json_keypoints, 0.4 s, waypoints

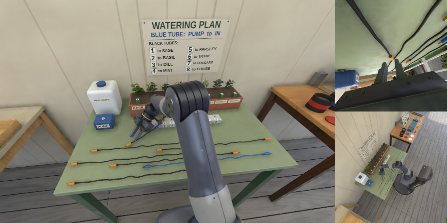R 481 281 43, -36 61 -70, -86 -51 0, 22. Base. Head -6 41. Camera 25 146 609, 75 -7 -66, -10 -100 0
{"arm": {"points": [524.3, 207.3, 127.6, 498.9, 291.5, 43.2, 462.5, 269.9, 43.4]}, "base": [0.0, 0.0, 0.000], "head": [-0.099, 0.720]}

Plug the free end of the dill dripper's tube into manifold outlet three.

{"arm": {"points": [512.4, 226.8, 109.3, 486.4, 310.8, 24.9, 450.1, 289.1, 25.1]}, "base": [0.1, 0.0, 0.000]}
